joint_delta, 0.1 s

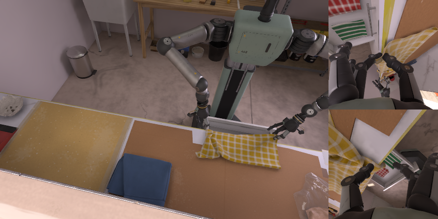R joints 94 53 -115 117 -56 -12 -71, 482 -215 898, 17 15 -97, -74 -63 -23, 44, tips 0 -32 145, 23 101 131, 0 31 146, -23 101 131. L joints 79 78 -117 123 -18 -9 -69, 458 238 883, 41 -49 -77, 89 2 46, 0, tips 0 7 145, 23 -77 145, 0 -9 148, -23 -77 146. Torso joints 787. Base. Camera 1230 -285 1979, -59 -14 -79, -23 97 1

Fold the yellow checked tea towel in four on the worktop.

R489548499532545472466499t500500500i500503497m500501500r500502498 Lt500488495i500500500m500521490r500500500 B500500500
